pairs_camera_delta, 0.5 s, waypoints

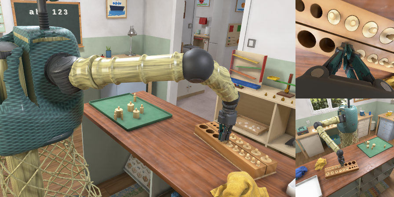R 407 206 1304, -4 93 36, 43 35 -84, 5. Base. Camera 727, 3 -93 -36

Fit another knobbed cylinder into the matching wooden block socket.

position x=+0 y=+0 z=+0 rotation rx=+0.1 ry=+0.0 rz=+0.0 grip=+19 | base forward=+0 left=+0 turn_left=+0.0
